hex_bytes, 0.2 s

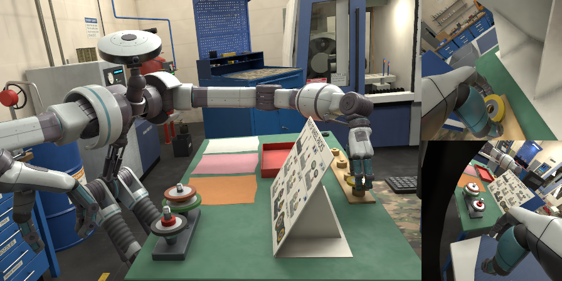R -328 320 581, 0 100 -1, 80 1 60, 58, tips 21 18 154, 30 97 155, 6 97 155. L 428 483 1032, 0 100 1, 14 -1 99, 66, tips 21 -10 153, 30 -96 154, 6 -97 155. Base. Camera 546, -3 28 96, 99 11 0

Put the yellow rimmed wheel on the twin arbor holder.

8008008008008008008178008008008008008008008008007DA820762800800800918800800800800800800800800800800800800
